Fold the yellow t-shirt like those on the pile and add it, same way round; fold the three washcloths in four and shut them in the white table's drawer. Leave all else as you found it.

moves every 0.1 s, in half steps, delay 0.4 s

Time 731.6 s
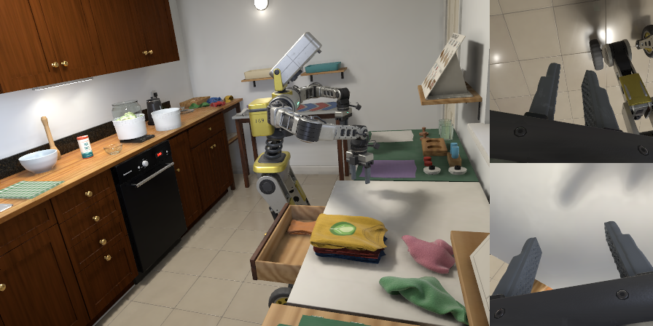C518 R601660624500600500553500415066e544585583 L617640756499600500433500426024e590586823

R516494515500494500500 L519500485500512500500
R516494515500494500500 L519502483500514500509
R518494516500494500500 L521502483500514500500
R519494518500492500500 L522502480500516500500
R521494520500490500500 L524502478500518500500
R524494521500490500500 L525504477500520498509
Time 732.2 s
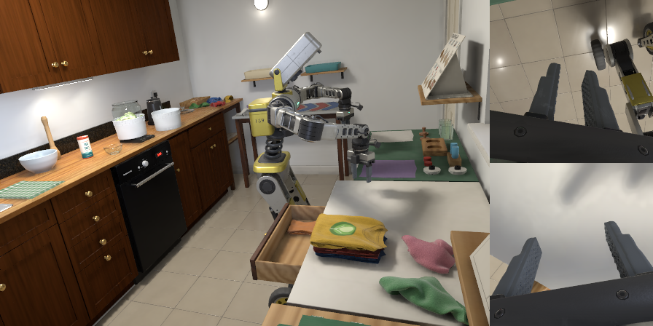C518 R603659626500600500555500417066e547585584 L619640754499600500429499430024e593587821

R526494525500490500500 L529504477500522498500
R529494526500490500500 L533506474500524500500
R529496528500488500500 L534508471500526500500
R532496529500488500500 L536510469500528500513
R534496531500486498500 L537510466500530498500
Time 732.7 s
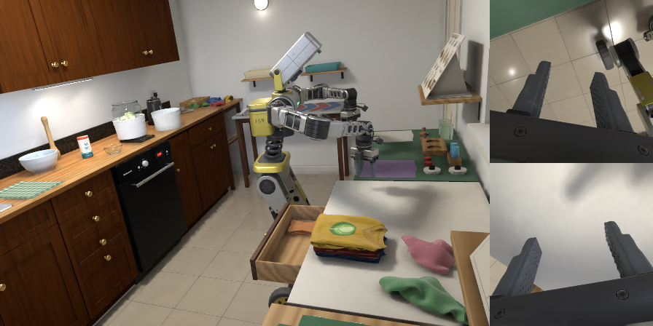C518 R608658630500600500562500421066e554585587 L626641748500600500419500442042e599588815

R534498531500486498500 L539510466500532498500
R534500531500484500500 L539512466500532500500
R535500533500484500500e533496527 L540514468500532500511
R533500533502484500500e534494529 L540516468500530498500
R532500531500484500500e529500528 L540516468500528498500
